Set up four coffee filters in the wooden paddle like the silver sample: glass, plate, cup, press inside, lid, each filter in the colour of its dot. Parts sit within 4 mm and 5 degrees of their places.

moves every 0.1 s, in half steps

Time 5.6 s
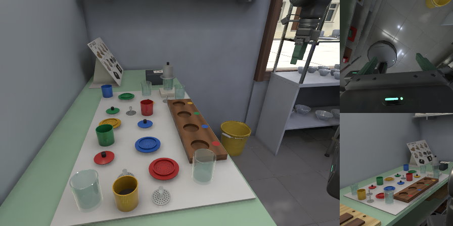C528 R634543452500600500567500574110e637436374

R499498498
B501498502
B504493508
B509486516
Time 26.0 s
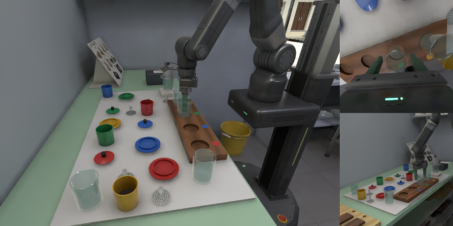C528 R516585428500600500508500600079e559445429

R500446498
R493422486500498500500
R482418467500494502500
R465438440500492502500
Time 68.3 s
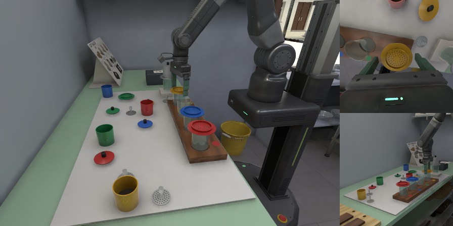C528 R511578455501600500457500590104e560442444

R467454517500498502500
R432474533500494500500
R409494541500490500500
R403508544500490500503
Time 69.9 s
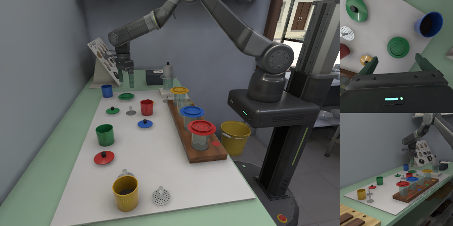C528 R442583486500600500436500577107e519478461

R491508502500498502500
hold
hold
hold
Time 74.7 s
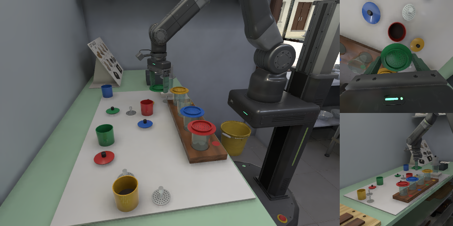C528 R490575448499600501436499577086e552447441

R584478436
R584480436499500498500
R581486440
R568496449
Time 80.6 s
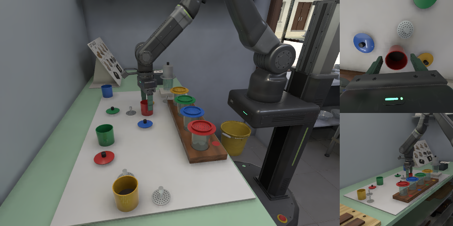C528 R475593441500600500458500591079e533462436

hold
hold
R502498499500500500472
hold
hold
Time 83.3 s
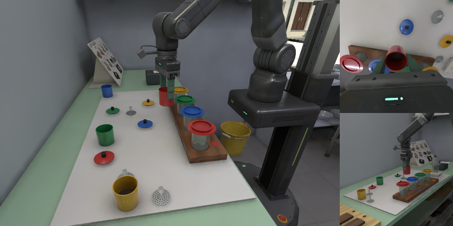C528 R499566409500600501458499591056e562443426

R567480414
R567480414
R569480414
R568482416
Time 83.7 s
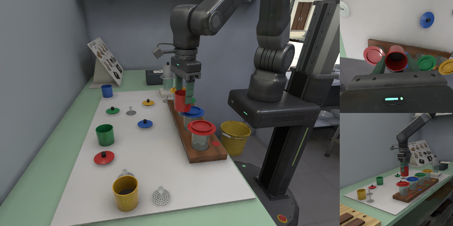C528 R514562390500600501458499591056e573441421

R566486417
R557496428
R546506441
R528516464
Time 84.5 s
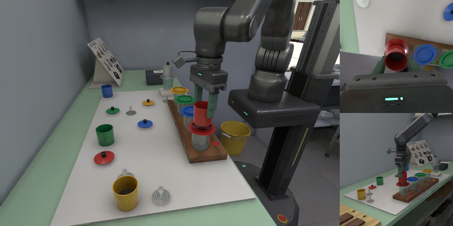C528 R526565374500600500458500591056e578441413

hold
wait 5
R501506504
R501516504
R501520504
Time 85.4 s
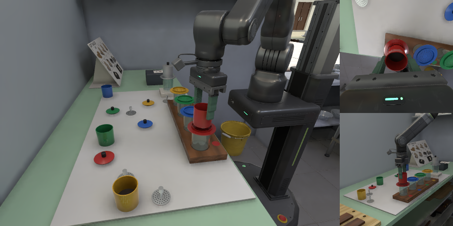C528 R526567374500600500458500591056e578442413

R501516502
R501510502
R501506502500500500522
hold
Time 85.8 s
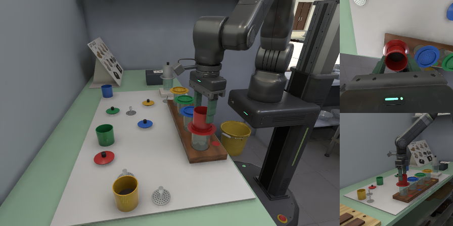C528 R526569374500600500458500591056e576443411

hold
hold
hold
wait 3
R501474502
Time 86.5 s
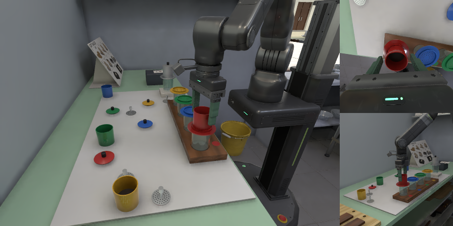C528 R526569374500600501458500591078e576443411

R499448498
R480438481500502500500
R458448461500506500500
R438478441500510500500
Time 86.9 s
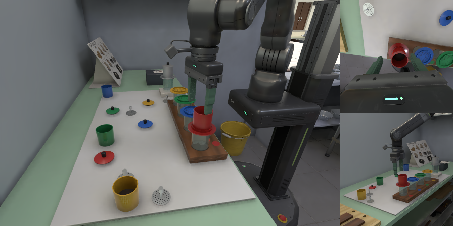C528 R520558368500600500461500592078e578441413

R429510431500510500500
R425528428500510500500
R427532430500512502500
R428532433498512501500
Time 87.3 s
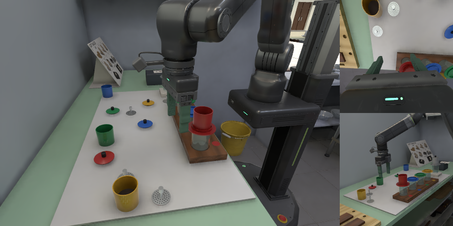C528 R504564352500600501468499595078e566452401

R428532433498510501500
R427534430500510502500
R429534431500510502500
R431536431498512500500
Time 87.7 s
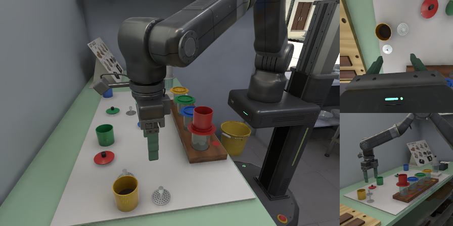C528 R488571337500600501476499597078e554468388

R433536436498510500500
R445540447498508501500
R458540461500506502500
R477532478500504502500
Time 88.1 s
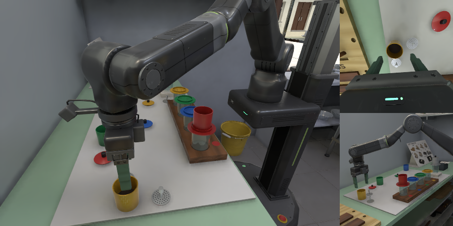C528 R477580326500600501482499598078e545486379

R488524491
R498512500
hold
hold
hold
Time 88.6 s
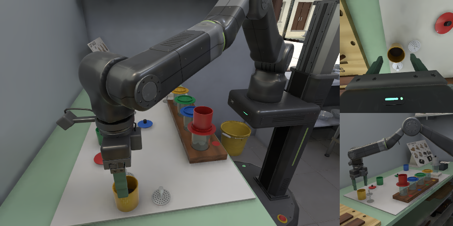C528 R476583325500600500482500598078e544490378

hold
R502512500
R504526501498502500500
R504536501
R501536502
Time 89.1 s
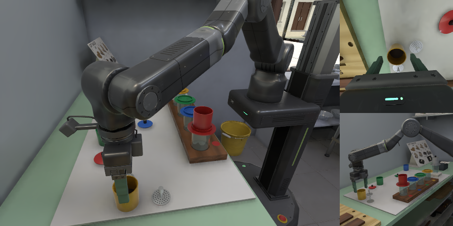C528 R476588325500600500483500598078e544492377

R501532502
R501522502
R501510502
hold
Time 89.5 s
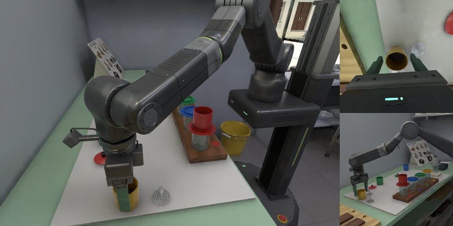C528 R476593325500600500483500598078e543495376

hold
R501496502500500500473
hold
hold
R502498500
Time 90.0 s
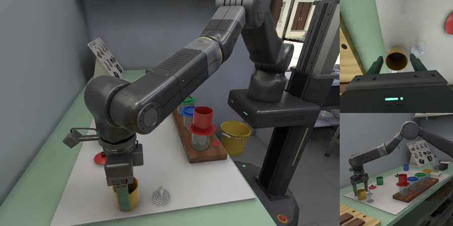C528 R476593325500600500483500598065e543494376

hold
hold
hold
R501498502500500500493
hold
R501498502500500500504
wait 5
R501472502500500500490
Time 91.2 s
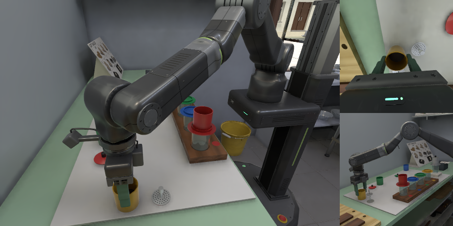C528 R476593325500600500483500598057e543495376

R504446509
R510428535
R519430564
R524444586
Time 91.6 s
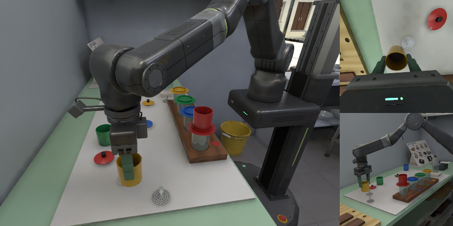C528 R478579334500600499483501598056e546482382

R527464597
R529476606
R531480607
R531480607
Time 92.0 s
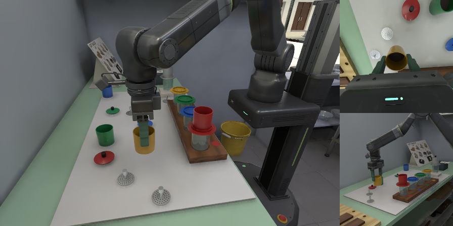C528 R485574356500600499483501598056e550466395

R529482606
R529482608
R529480606
R529480606
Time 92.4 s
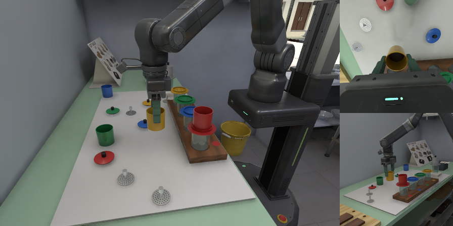C528 R491570379500600499483501598056e555454408

R529482606
R529482606
R529482606
R531482607
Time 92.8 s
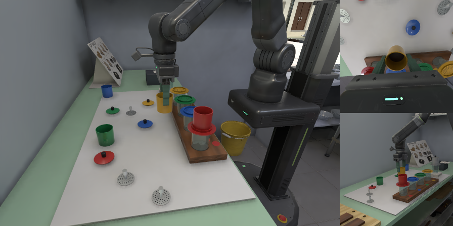C528 R497567402500600499483501598056e561446421

R531482607
R529480606
R529482606
R529482606
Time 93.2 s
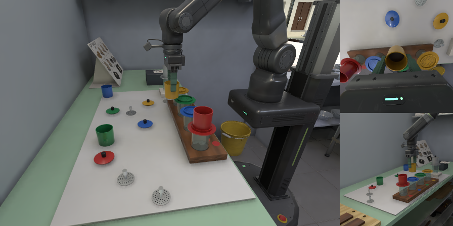C528 R503563425500600499483501598056e567440433

R530482604
R530484604
R529488600
R525498589
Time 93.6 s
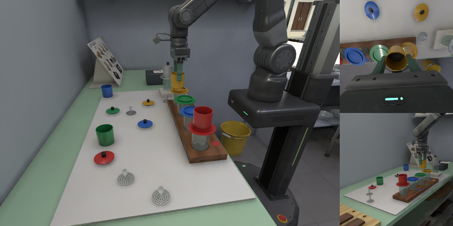C528 R509561446500600499483501598056e573436443

R520508571
R512516544
R507520522
R504514509
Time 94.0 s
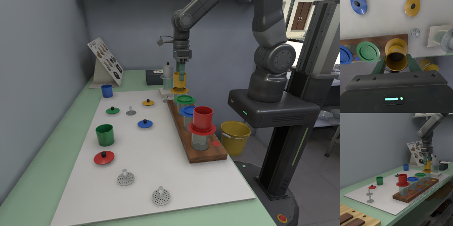C528 R511564455501600500483500598056e572436446

hold
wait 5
R500500498
hold
hold
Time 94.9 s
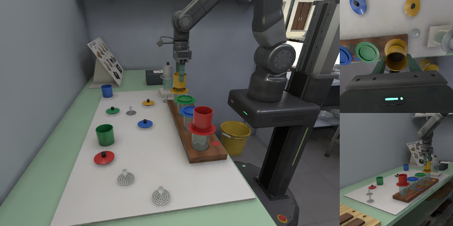C528 R511565455500600500483500598056e572437446

R502498499
hold
R502500500
R502508500
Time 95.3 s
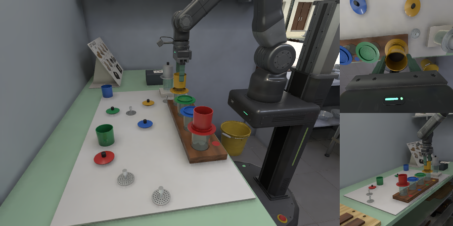C528 R511565455500600500483500598056e572437446

R502516500
R502518500
R502516500
R502510500
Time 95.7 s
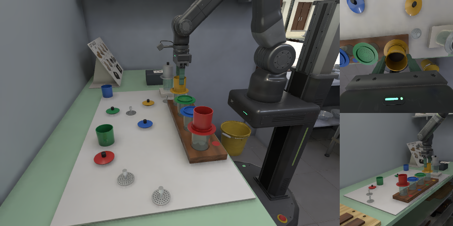C528 R511569455501600500483500598056e569438446

R502506500500500500522
hold
hold
hold
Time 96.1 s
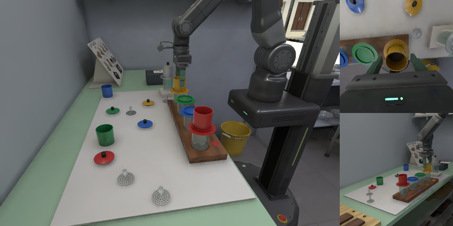C528 R511569455501600500483500598078e568438446

hold
hold
R500474498
R496450501500500502500
R475438510500502502500
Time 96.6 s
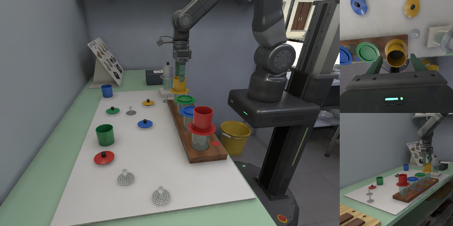C528 R510562455500600500483500599078e572436446

R450444520500504502500
R423470528499506504500
R409500535499508504500
R402518537501508504500
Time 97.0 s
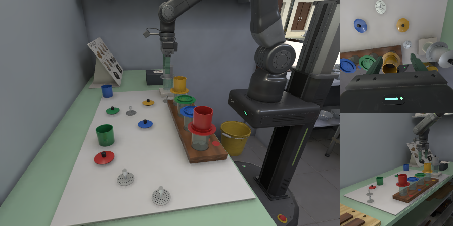C528 R493558462498600499488501599078e566439448

R402524537500506506500
R404526536500506506500
R406526537500508506500
R404524536500508506500
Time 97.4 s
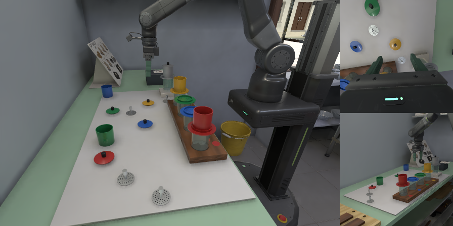C528 R472564470494600499493500600078e549448451

R404524536500508508500
R404524536500508508500
R404524538500508506500
R404524536500506506500
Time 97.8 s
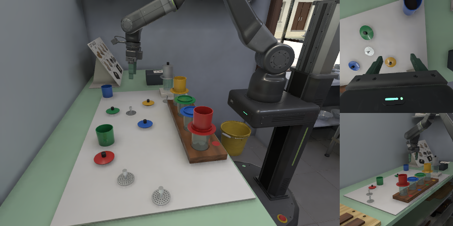C528 R451569478490599500499500600078e534460456

R404524536500506506500
R404522536500508506500
R406524537500508506500
R409524535500506506500
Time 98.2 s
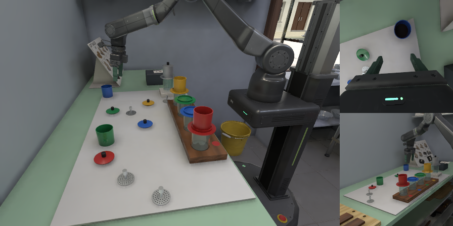C528 R430575486486599500504500600078e520476460

R411524534500506506500
R423524528500506506500
R441524522501506504500
R461520515501504504500
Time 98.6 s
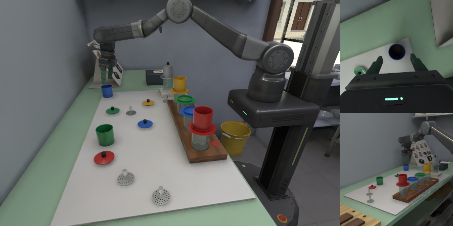C528 R414580492484599501508500600078e510495463

R477516509
R491508502
hold
hold
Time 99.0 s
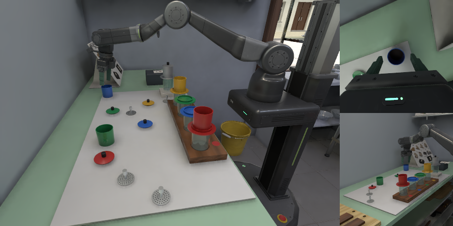C528 R412582493483598501508500600078e508500464

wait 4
R502496499
hold
hold
hold
R503512497
R505528495
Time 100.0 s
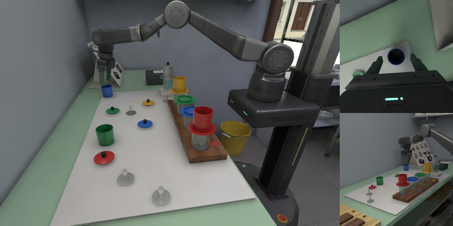C528 R412583492483598501508500600078e508500464

R505540495
R505542497
R502534499
R502522499502500500500
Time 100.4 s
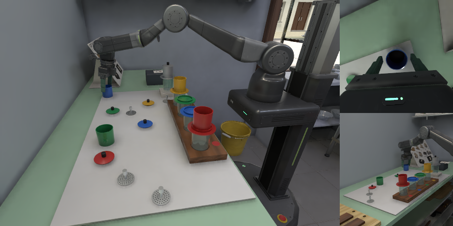C528 R413592492483599501508500600078e507504464

hold
R502502499
hold
R502498499500500500473
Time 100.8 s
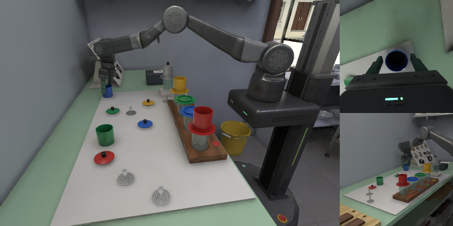C528 R413593492483598502508499600078e506504464

hold
hold
hold
hold
hold
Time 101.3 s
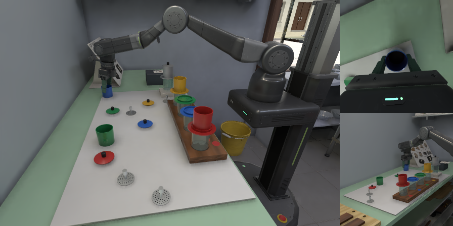C528 R413593492483598502508499600056e506504464

hold
hold
R502498499500500500494
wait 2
R502472499500500500490
R507446496
R531436475
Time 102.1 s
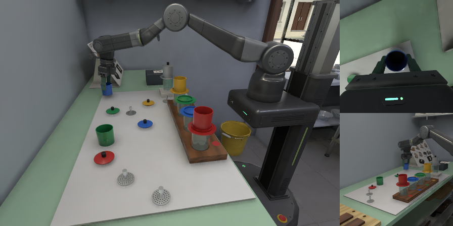C528 R413588492483598502508499600056e507501463

R560446449
R578458433
R586472427
R586480427
